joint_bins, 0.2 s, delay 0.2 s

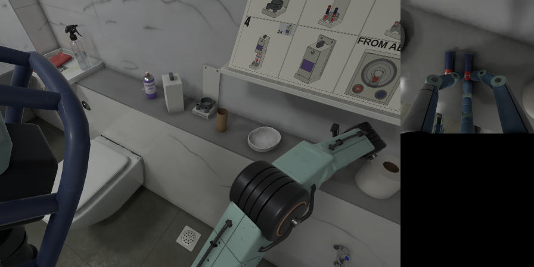R joints 43 22 73 31 58 66, 547 -358 20, 43 1 -90, -45 -87 -22, 10, tips 0 -14 146, 12 8 146, -9 5 144. Torso joints 21. Base. Camera -9 -50 642, 69 16 -71, 23 -97 0

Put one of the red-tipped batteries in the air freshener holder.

130 124 134 136 125 119 0 128 127 129 131 129 129 124 130 129 128 128 128 128
